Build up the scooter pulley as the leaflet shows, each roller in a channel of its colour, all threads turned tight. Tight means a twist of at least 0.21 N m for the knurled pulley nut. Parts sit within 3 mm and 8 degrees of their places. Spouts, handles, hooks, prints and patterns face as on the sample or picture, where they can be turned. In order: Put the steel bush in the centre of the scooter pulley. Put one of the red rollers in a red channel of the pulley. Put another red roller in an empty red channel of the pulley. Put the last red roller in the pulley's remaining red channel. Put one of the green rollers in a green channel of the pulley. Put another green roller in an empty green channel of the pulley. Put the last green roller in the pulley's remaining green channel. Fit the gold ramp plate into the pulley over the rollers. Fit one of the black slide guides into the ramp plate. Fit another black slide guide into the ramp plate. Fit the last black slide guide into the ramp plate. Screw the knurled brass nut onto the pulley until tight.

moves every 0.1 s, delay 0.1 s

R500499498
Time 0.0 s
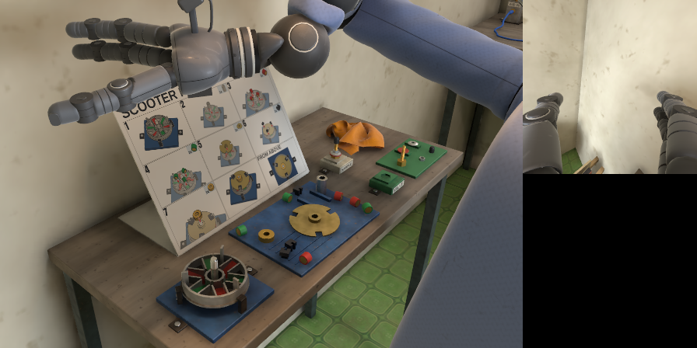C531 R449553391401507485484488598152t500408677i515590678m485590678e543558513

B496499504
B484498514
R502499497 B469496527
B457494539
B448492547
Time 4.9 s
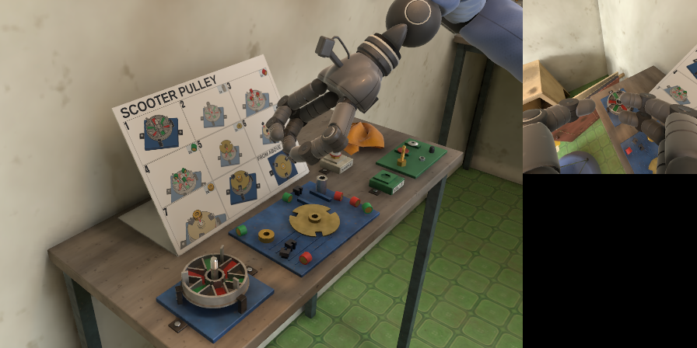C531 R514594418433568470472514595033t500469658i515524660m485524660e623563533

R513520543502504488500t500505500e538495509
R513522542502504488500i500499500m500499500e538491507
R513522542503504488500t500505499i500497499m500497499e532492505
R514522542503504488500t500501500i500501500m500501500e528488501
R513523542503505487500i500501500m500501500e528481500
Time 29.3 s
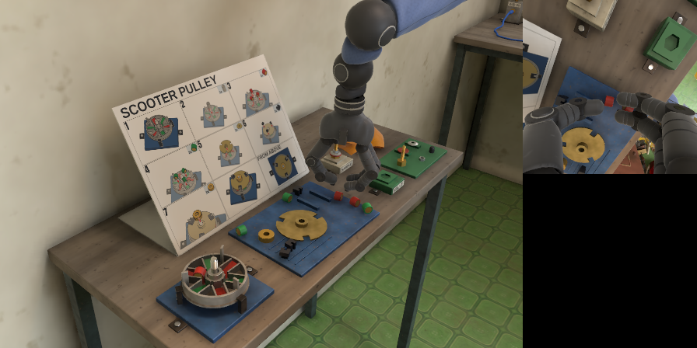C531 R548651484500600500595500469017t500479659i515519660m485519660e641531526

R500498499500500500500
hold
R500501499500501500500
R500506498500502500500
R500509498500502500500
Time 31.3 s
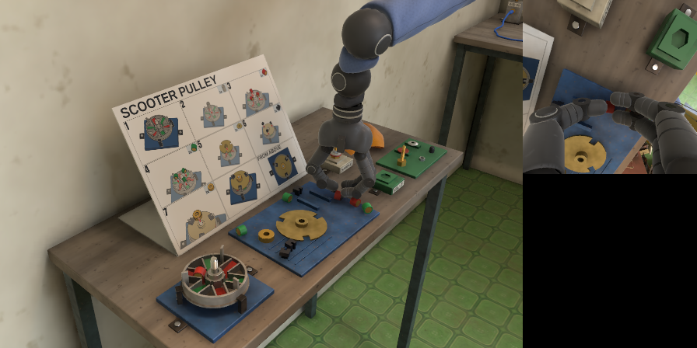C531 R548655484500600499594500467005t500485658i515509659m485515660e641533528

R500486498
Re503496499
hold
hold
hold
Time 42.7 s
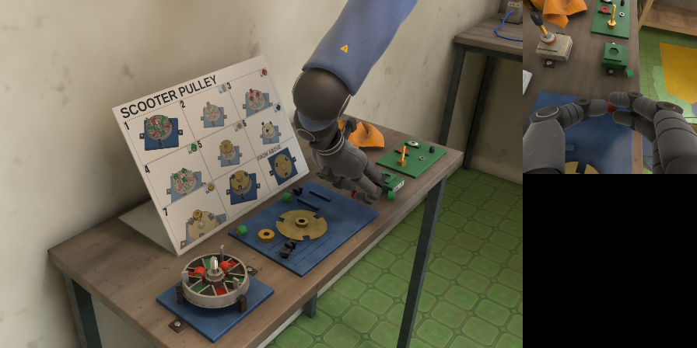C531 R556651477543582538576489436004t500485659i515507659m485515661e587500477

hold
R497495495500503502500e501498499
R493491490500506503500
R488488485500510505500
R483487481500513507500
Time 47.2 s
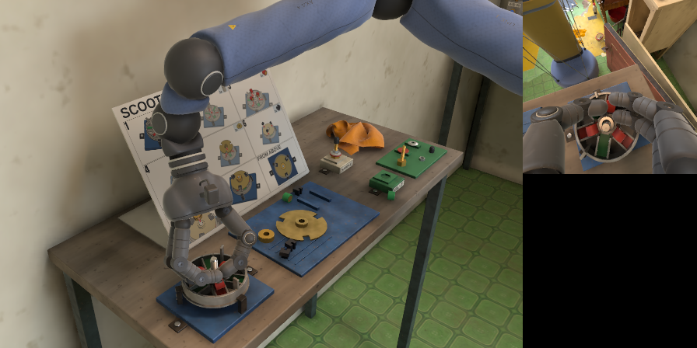C531 R486645402525585454410504457004t500485659i515507659m485515661e564547491

R502501499499500506500
R503501500499501506500
R502501499498501505500
hold
hold
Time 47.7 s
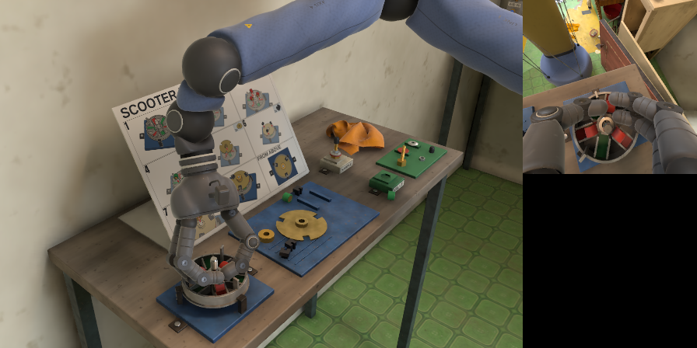C531 R487646402517586452410495457003t500485659i515507659m485515661e568550498

R500500498
hold
hold
hold
R501499499
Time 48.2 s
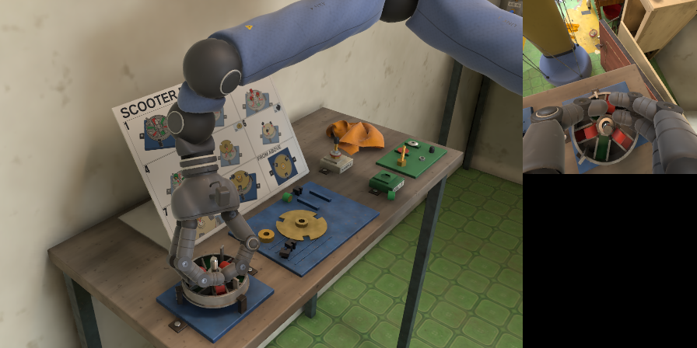C531 R487646402518586452410495457003t500485659i515507659m485515661e568550498

Rt500501499
R501499499t500501500m500499499
Rt500499500i500501500m500501500
Rt500498500i500503500m500503500
Rt500496500i500504500m500504500
Ri500508501m500503500
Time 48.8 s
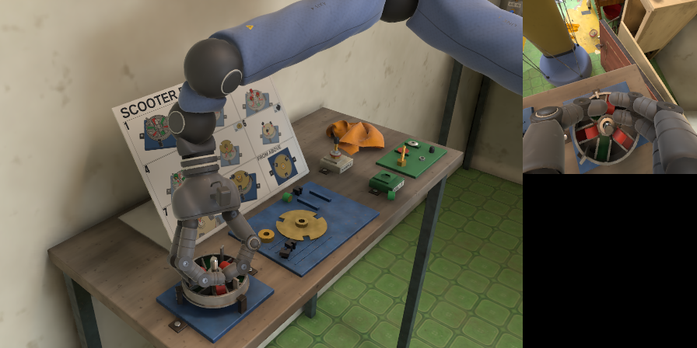C531 R487646402518586452410495457006t500484659i515509659m485517660e569550498

Ri500507501m500501500
Ri500506501m500499500
hold
R500498499
hold
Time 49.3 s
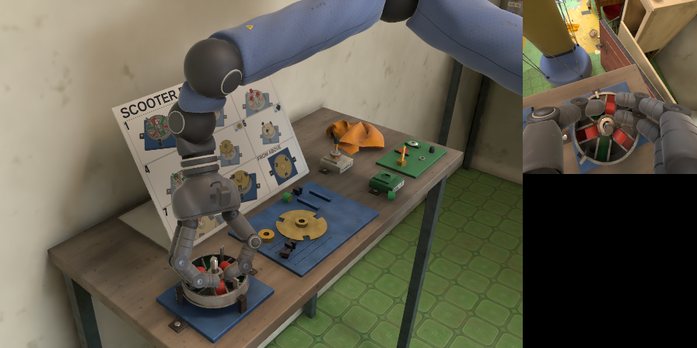C531 R487646402518586452410495457014t500481659i515517660m485518660e569550498

hold
hold
R501490499
R502480500501500500500
R505471509503503499500
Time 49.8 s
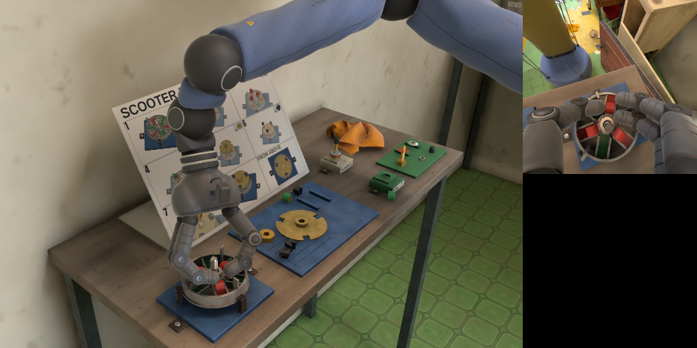C531 R488642403517586452410495458014t500481659i515517660m485518660e570548498

R509468520505508499500t500498500i500502500m500501500e519479508
R514476533506512498500e528481516
R518487541507515498500e531488520
R518497544508516498500m500501500e532495523
R518502544508516498500e531498522
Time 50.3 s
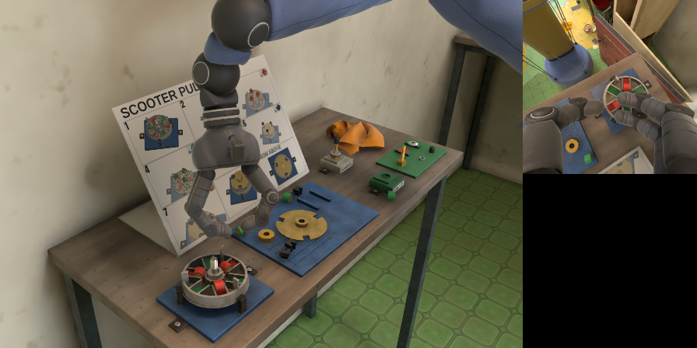C531 R495633421510591459402501479017t500479659i515519660m485518660e585540507

R519505544508516498500e532500522
R519506544508517499500e533502522
R519509544507517500500e533504521
R519511543507517500500e532506520
R519512543506517500500e533508520
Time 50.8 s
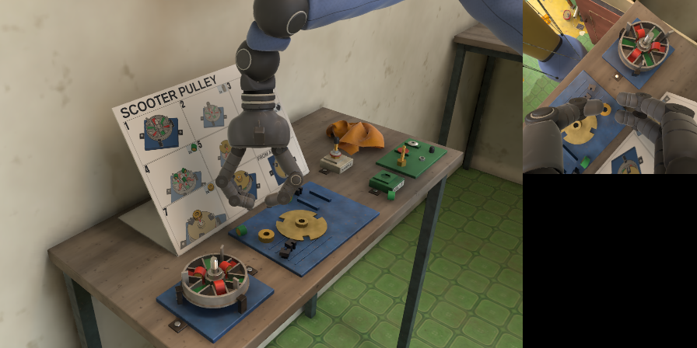C531 R505638447500595470401503512017t500479659i515519660m485519660e604541519

R519513543506517500500e534509519
R519515544506517501500e534511518
R518516543506517502500e534513518
R517516540505516502500e532513516
R515516535504514502500e528513513
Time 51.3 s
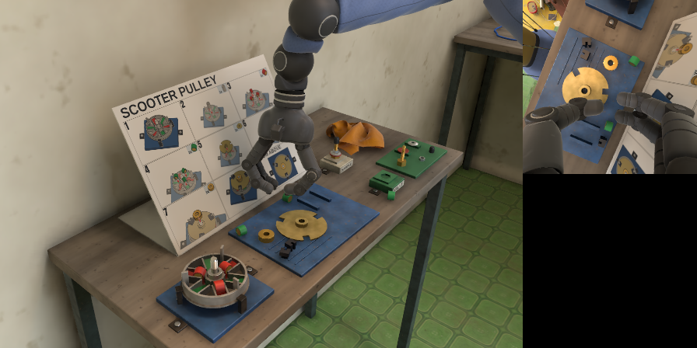C531 R515647471490598481410499543017t500479659i515519660m485519660e623547529

R510513524503510501500
R506509514502506501500
R503504506501503500500
hold
hold
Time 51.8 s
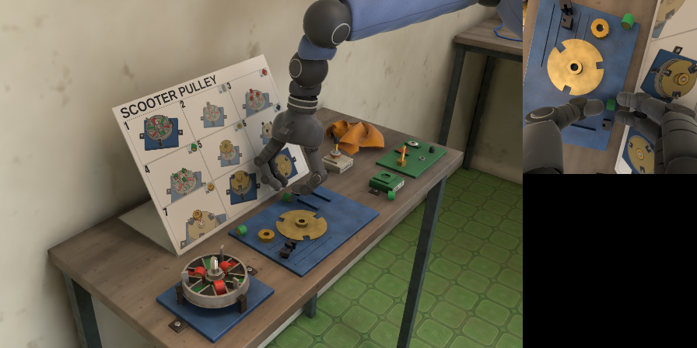C531 R519651479487598484415497553017t500479659i515519660m485519660e630550532

hold
hold
hold
R499498498
hold
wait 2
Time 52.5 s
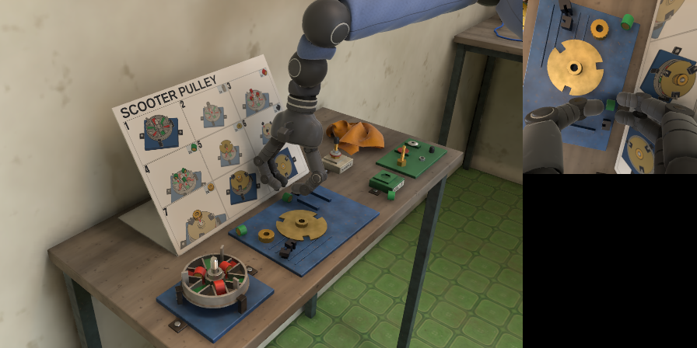C531 R518651479487598484415497553017t500479659i515519660m485519660e629550531

R500503499500497501500
R499507500500495501500
R499509501501496501500
R500509500t500505500i500496500m500495500
R500506499500499500500i500495500
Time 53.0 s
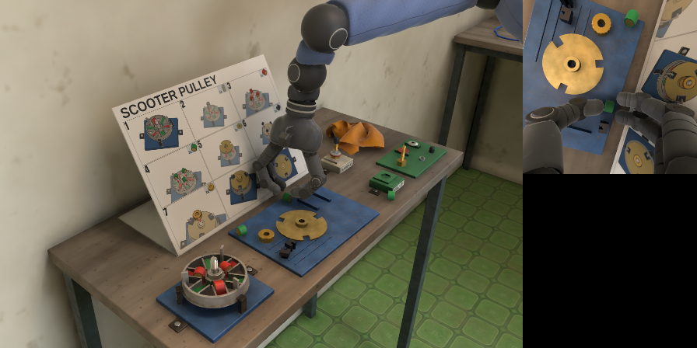C531 R518655479486598484412496548016t500480659i515519660m485518660e629552532

R500502498t500505500i500495500m500495500
Rt500504500i500495500m500494500
Rt500498500i500495500m500499500
Ri500495500
Ri500495500m500500499
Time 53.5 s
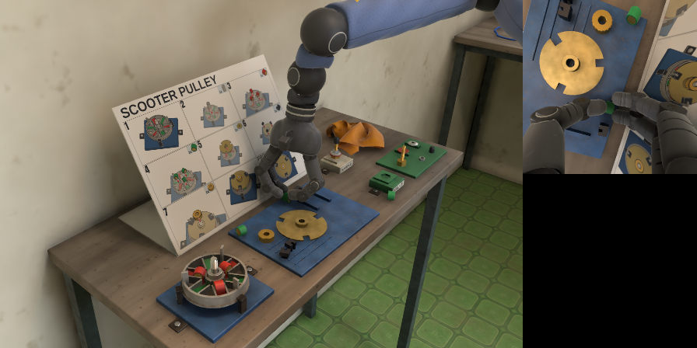C531 R518656479487598484412496547007t500483659i515511660m485514661e629553532

Rt500502499i500500499m500498499
Rt500504499i500500499m500497499
hold
Rm500496499
R500496499m500496498
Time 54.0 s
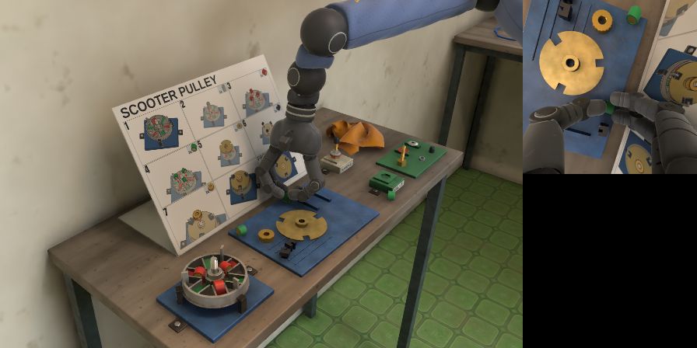C531 R518656479487598484412496547005t500484659i515509659m485514661e629553532

R500493499
R501488499t500503498
R501485499e503492498
R500489499
hold
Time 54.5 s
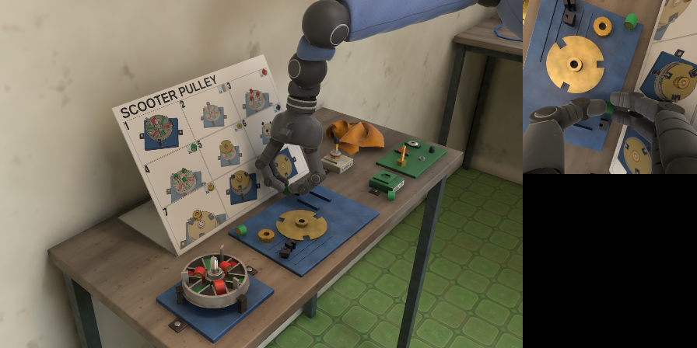C531 R518651479487598484412496547005t500484659i515509659m485514661e630550531

hold
hold
R499496495501497500500
R498493490502494499500
R496491484503490499500
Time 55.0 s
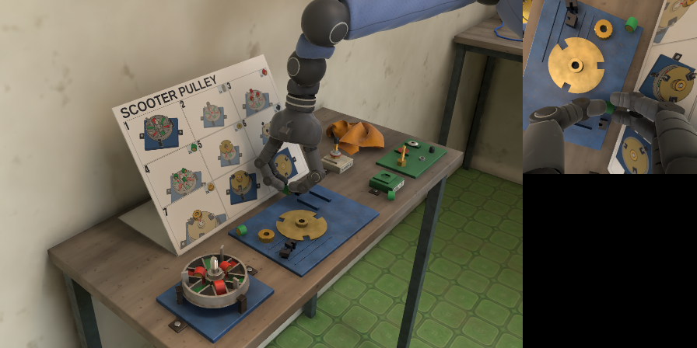C531 R518650478488598484410496543005t500484659i515509659m485514661e627548530

R494491481503486498500
R493492479503483498500
R493492478503483498500e476484486
R493492477503483498500e475476481
R492492477503483497500e474471477
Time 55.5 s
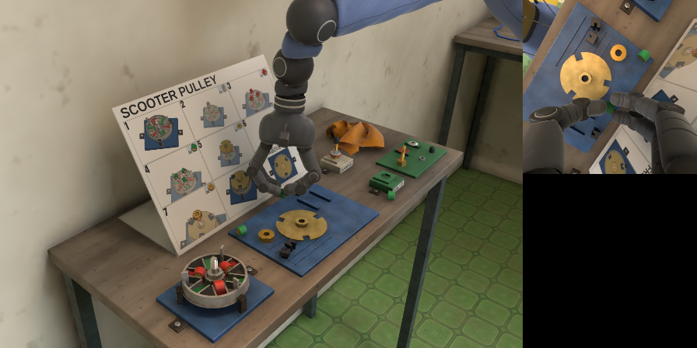C531 R514646467495599487401497515005t500484659i515509659m485514661e615539523

R493494477503483497500e475477478
R493494477502483497500e476484481
R493494478501482497500e476488482
R493494478501482497500
R492494477501483497500
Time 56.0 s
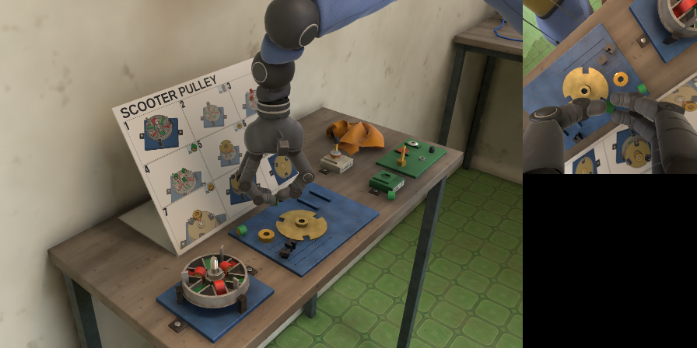C531 R510644456504599490402503481005t500484659i515509659m485514661e601529511

R492494477501483497500
R493494477501483497500
R493495477501483497500e477488476
R493495477500483497500e478481471
R493495477500483497500e480476467
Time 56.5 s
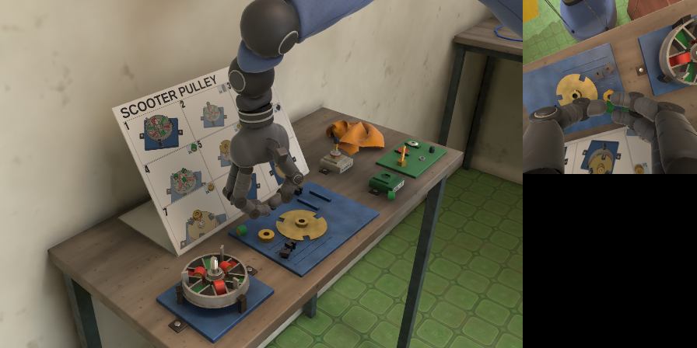C531 R506641444512599494413508451005t500484659i515509659m485514661e588521498

R493495478499483496500e480481468
R493496478499483496500
R492496478499483496500
R492496477499483496500
R493496477498483496500
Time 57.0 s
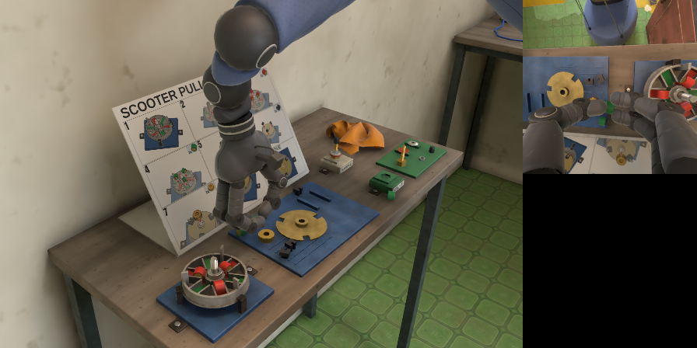C531 R502639432521598497435512425005t500484659i515509659m485514661e576514481

R494497477498483496500
R493498478498483496500e480494469
R493498477498483496500e480494467
R492498477497484496500e481496467
R493499477497484495500e481498467
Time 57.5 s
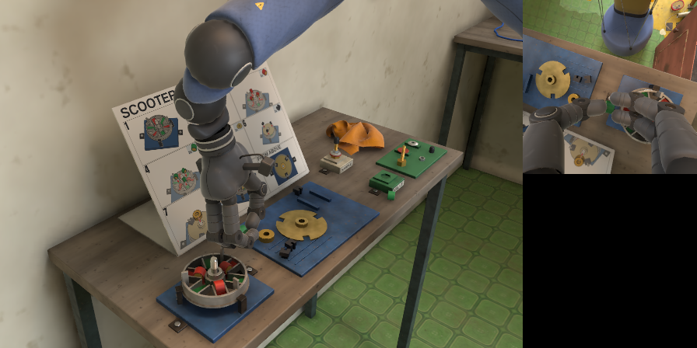C531 R498639420529596501463512408005t500484659i515509659m485514661e566510465

R493500478497483495500
R493501478496484495500
R493503479496485496500
R494505482497487496500
R496507486498491497500
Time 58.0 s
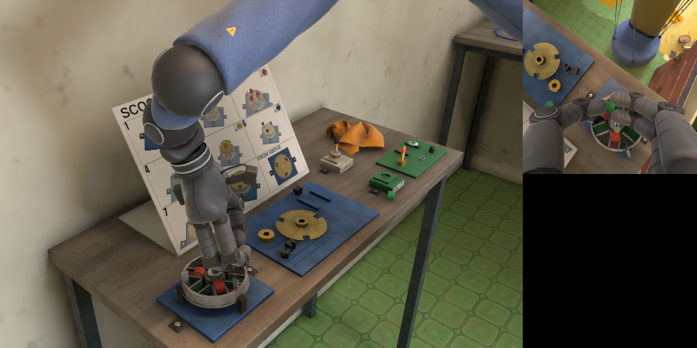C531 R494640410536593504492507401005t500484659i515509659m485514661e557510448

R498508490499494498500
R500505496
hold
hold
hold
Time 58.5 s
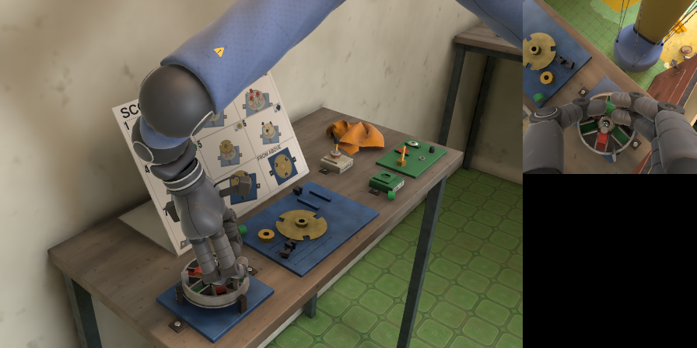C531 R493643407538593505498506400005t500484659i515509659m485514661e555511444

R500499499
hold
R501501498
R501505498
R501506498
R501505498
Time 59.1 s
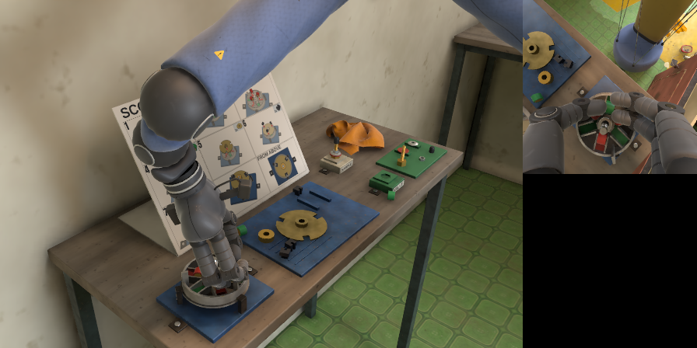C531 R493645407538593505498506400005t500484659i515509659m485514661e554513445

R500502498499500500500
R500500497
R500500497498500500500
R501500499496500501500
R501501501494500501500
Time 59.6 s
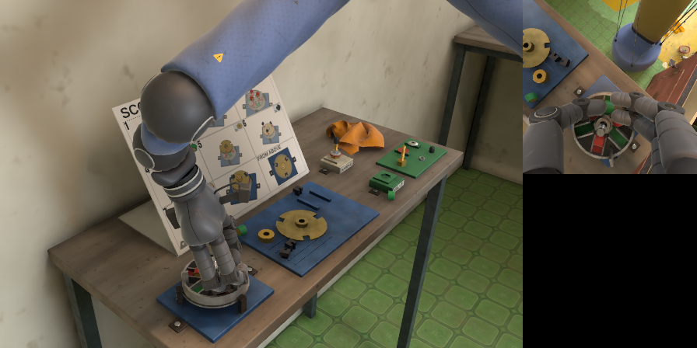C531 R493645406537593501498502400005t500483659i515509659m485514661e554514448

R501501501494500501500
R501501501496500501500
hold
hold
hold
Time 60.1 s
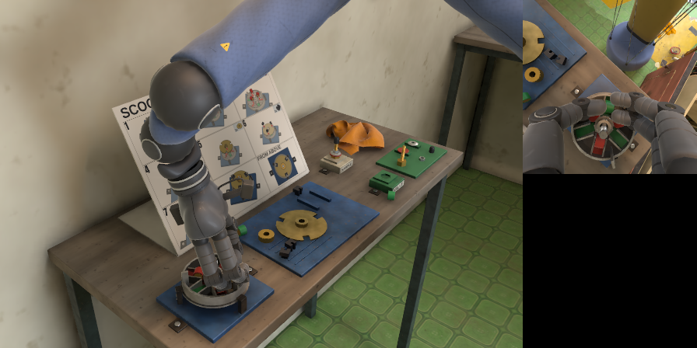C531 R494646407536593496498496400006t500483659i515509659m485513660e556516455

Rt500501499m500498499
Rt500501500m500499500
Rt500498500i500502500m500502500
Rt500497500i500503500m500503500
Rt500496500i500504500m500505500
R500499498t500498500
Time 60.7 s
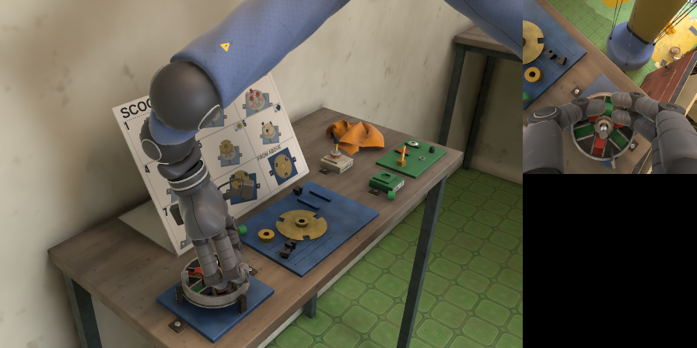C531 R494646407536593496498496400009t500481659i515511659m485514660e556516455

Ri500502500m500504501
Rm500503501
Rm500503501
R500499499
Rm500502501
hold
Rm500501501
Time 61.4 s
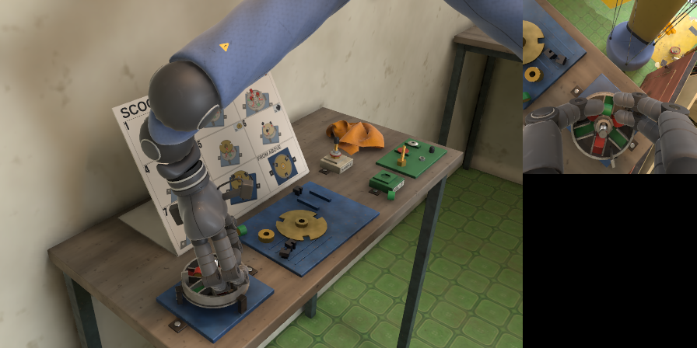C531 R493646407536593496498496400014t500480659i515514659m485519660e556516455

hold
Rm500500501
R501495499e500496494
R501487499
R508485505501496500500i500503500m500499500
R519492516502490500500m500498499
R528498524503486501500i500504500m500500499
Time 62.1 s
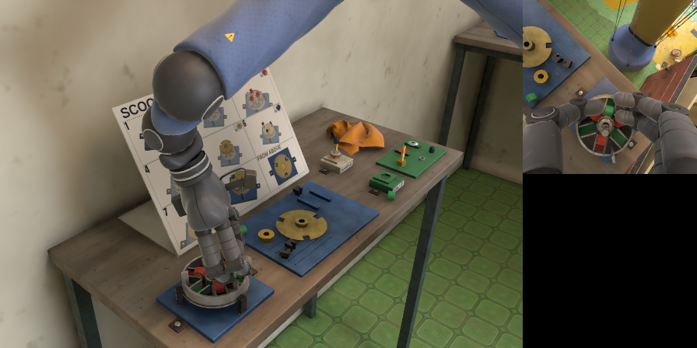C531 R497642410536593500505498400015t500480659i515516659m485519661e560510453

R531500527504484501500
R532501528504483500500i500502501e516480497
R532501528504483499500
R532501527505483498500
R532502528505483498500
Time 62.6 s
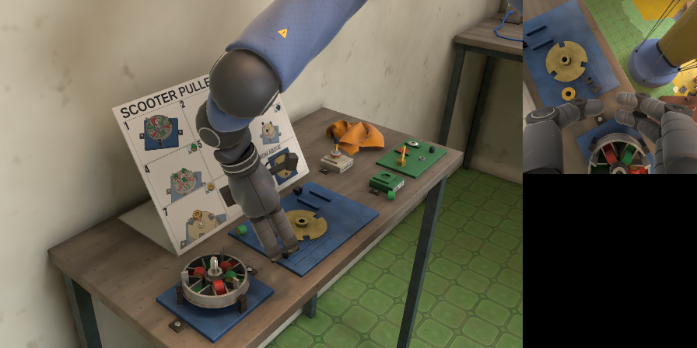C531 R515643426533593517536504407016t500480659i515519660m485519660e570499454

R531502528505483497500e512485495
R531502528505484497500e512485493
R532502527505484496500e510487493
R532502528505484495500e509489494
R532502528505484495500e507493498
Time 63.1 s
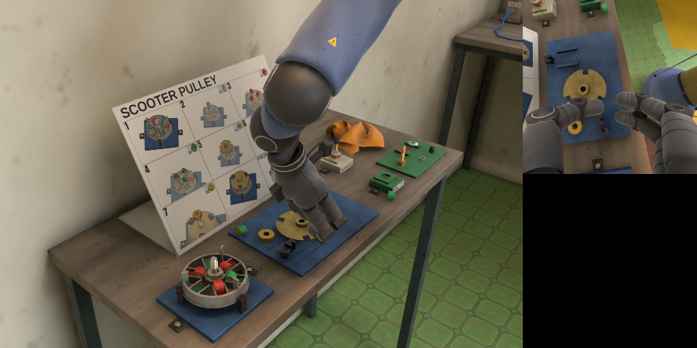C531 R532645443530589534563508423017t500480659i515519660m485519660e578491452

R531502527506484495500e505503514
R532503527506484494500e504506516
R532504528506485493500e503501506
R532502527506485493500e502497498
R532502526506485492500e500498497
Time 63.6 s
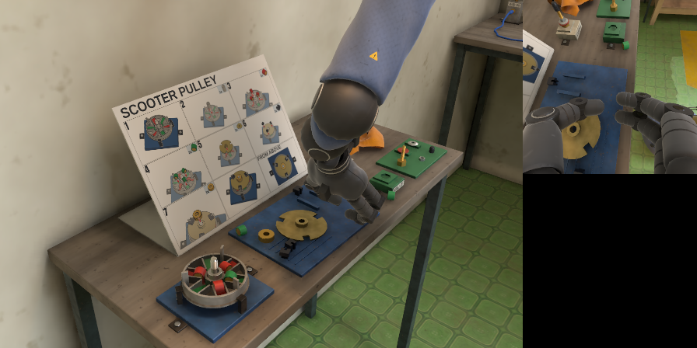C531 R550647459526582551584507446017t500480659i515519660m485519660e581490456

R532503527506486492500e498500498
R531504528506486492500e496502499
R532504528506486491500e494505499
R532504527507487490500e491508499
R530504526507488490500e489509500
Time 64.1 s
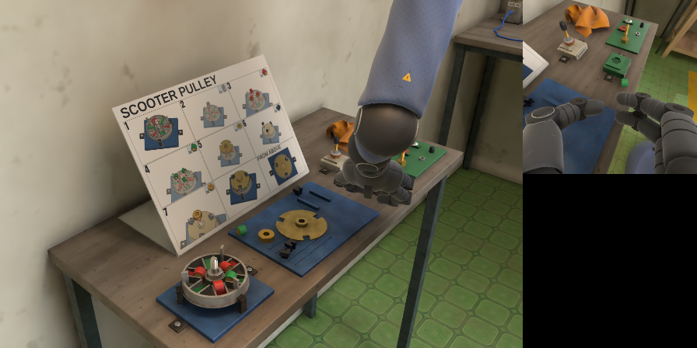C531 R567650475523572566596496471017t500480659i515519660m485519660e580491456

R527504523506489491500e488510501
R522503518505491493500e488510502
R515502513504494495500e490510502
R509502507502497497500e492508502
Re496504501
